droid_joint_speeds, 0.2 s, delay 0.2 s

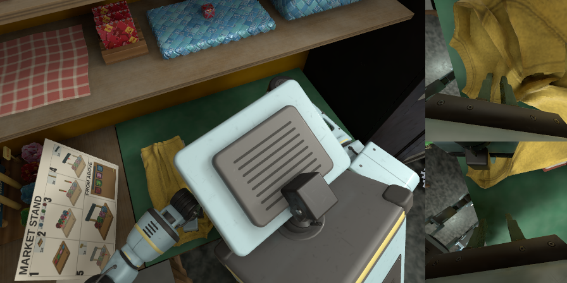R joints 123 16 -87 128 92 -88 45, 318 -5 123, 3 6 -100, 92 -40 1, 40. L joints 104 38 -88 127 -106 91 140, 382 122 17, 2 -1 -100, 79 -62 2, 18. Torso joints 371. Base. Camera 127 216 980, 40 -33 -86, -70 -72 -4

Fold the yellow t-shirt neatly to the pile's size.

[0.00, 0.00, 0.00, 0.00, 0.00, 0.00, 0.00, 0.64, 0.00, -0.04, 0.01, -0.04, 0.01, 0.01, 0.00, 0.91, 0.000, 0.000, 0.000, 0.00]
